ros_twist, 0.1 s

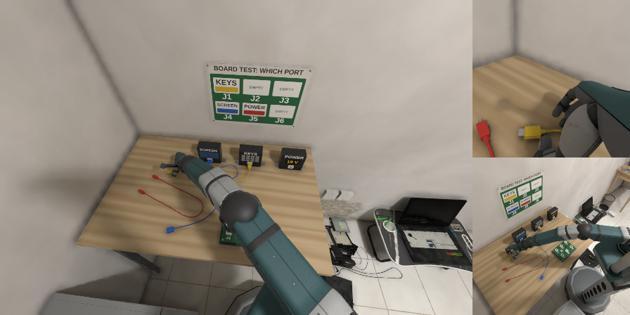R 254 797 26, -32 39 -86, 76 65 0, 22, tips 16 21 106, 17 72 108, 6 43 74. Base. Head 38 51. Camera 0 220 783, 50 39 -77, 61 -79 0

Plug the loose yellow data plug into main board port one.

twist: {linear: {x: -0.038, y: 0.046, z: -0.049}, angular: {x: 0.03, y: 0.08, z: 0.03}}
gripper: {position: 0.022}
thumb: {thumb_x: 0.000, thumb_y: 0.000, thumb_z: 0.000}
index: {index_x: 0.000, index_y: 0.000, index_z: 0.000}
middle: {middle_x: 0.000, middle_y: 0.000, middle_z: 0.000}
cmd_vel: {linear: {x: 0.000, y: 0.000}, angular: {z: 0.00}}
head: {pan: 0.00, tilt: 0.00}
